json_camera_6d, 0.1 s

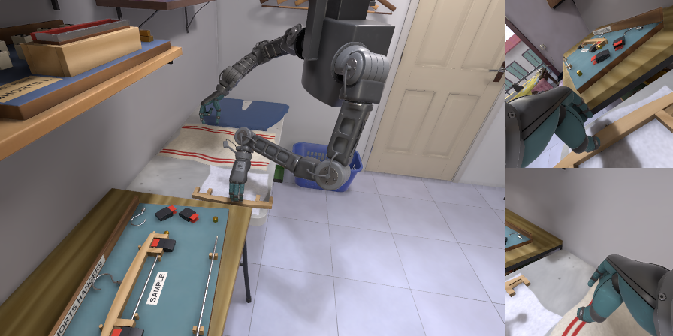R -194 -216 1283, 0 97 25, -99 3 -12, 29, tips 15 17 125, 15 77 125, 6 44 74, -10 40 66. L -65 102 1090, -5 85 52, 16 -50 85, 38, tips 16 -20 124, 21 -73 126, 4 -73 125, -12 -74 122. Base. Camera 1500, 4 -83 -56
{"right": {"position": [-0.194, -0.216, 1.283], "rotation": [0.125, 0.247, -0.961, -0.992, 0.035, -0.121], "gripper": 0.029, "thumb": [0.015, 0.017, 0.125], "index": [0.015, 0.077, 0.125], "middle": [0.006, 0.044, 0.074], "ring": [-0.010, 0.040, 0.066]}, "left": {"position": [-0.065, 0.102, 1.090], "rotation": [-0.986, -0.124, 0.109, 0.157, -0.505, 0.849], "gripper": 0.038, "thumb": [0.016, -0.020, 0.124], "index": [0.021, -0.073, 0.126], "middle": [0.004, -0.073, 0.125], "ring": [-0.012, -0.074, 0.122]}, "base": [0.000, 0.000, 0.000]}

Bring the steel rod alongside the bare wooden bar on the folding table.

{"right": {"position": [-0.194, -0.216, 1.282], "rotation": [0.125, 0.247, -0.961, -0.992, 0.035, -0.120], "gripper": 0.029, "thumb": [0.015, 0.016, 0.125], "index": [0.015, 0.078, 0.126], "middle": [0.006, 0.044, 0.074], "ring": [-0.010, 0.041, 0.066]}, "left": {"position": [-0.067, 0.081, 1.059], "rotation": [-0.986, -0.123, 0.109, 0.157, -0.505, 0.849], "gripper": 0.038, "thumb": [0.016, -0.020, 0.124], "index": [0.021, -0.073, 0.126], "middle": [0.004, -0.074, 0.125], "ring": [-0.012, -0.074, 0.122]}, "base": [0.000, 0.000, 0.000]}
